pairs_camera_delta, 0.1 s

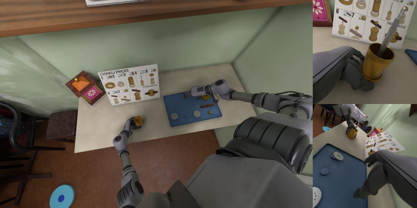R 263 -45 852, -13 30 95, -99 -12 -10, 86, tips 15 -4 124, 25 97 125, 5 97 125, -11 40 66, -27 37 60. L -151 151 909, 65 -3 76, 49 78 -39, 43, tips 14 -7 125, 24 -85 126, 5 -45 63, -12 -43 55, -28 -40 51. Base. Camera 913, 0 -36 -93

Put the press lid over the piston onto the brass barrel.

R: position x=+47 y=-11 z=+23 rotation rx=-2.0 ry=+4.0 rz=+7.5 grip=-1 thumb thumb_x=+0 thumb_y=+0 thumb_z=+0 index index_x=+0 index_y=+0 index_z=+0 middle middle_x=+0 middle_y=+0 middle_z=+0 ring ring_x=+0 ring_y=+0 ring_z=+0 little little_x=+0 little_y=+0 little_z=+0 | L: position x=+1 y=+0 z=+0 rotation rx=+0.0 ry=+0.0 rz=+0.0 grip=-15 thumb thumb_x=+3 thumb_y=-23 thumb_z=-2 index index_x=-2 index_y=+21 index_z=-2 middle middle_x=+0 middle_y=+0 middle_z=+0 ring ring_x=+0 ring_y=+0 ring_z=+0 little little_x=+0 little_y=+0 little_z=+0 | base forward=+0 left=+0 turn_left=+0.0
